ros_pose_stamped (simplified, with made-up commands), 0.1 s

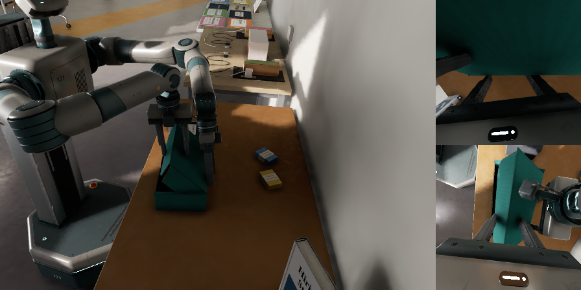R 612 -152 163, 8 3 -100, 96 28 9, 63. L 728 -115 56, 22 -29 -93, -22 91 -34, 95. Base. Camera 943 -899 787, -20 78 -59, 96 28 5
right_pose: {position: {x: 0.6117, y: -0.1524, z: 0.1632}, orientation: {x: 0.598, y: 0.801, z: 0.036, w: 0.024}}
right_gripper: {position: 0.0629}
left_pose: {position: {x: 0.7278, y: -0.1150, z: 0.0555}, orientation: {x: -0.130, y: 0.974, z: -0.163, w: 0.091}}
left_gripper: {position: 0.0949}
base: {forward: 0.0000, left: 0.0000, turn_left: 0.000}

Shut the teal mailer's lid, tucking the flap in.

right_pose: {position: {x: 0.6050, y: -0.1553, z: 0.1424}, orientation: {x: 0.599, y: 0.794, z: 0.084, w: 0.062}}
right_gripper: {position: 0.0620}
left_pose: {position: {x: 0.7263, y: -0.1160, z: 0.0536}, orientation: {x: -0.127, y: 0.975, z: -0.161, w: 0.089}}
base: {forward: -0.0001, left: 0.0000, turn_left: 0.000}
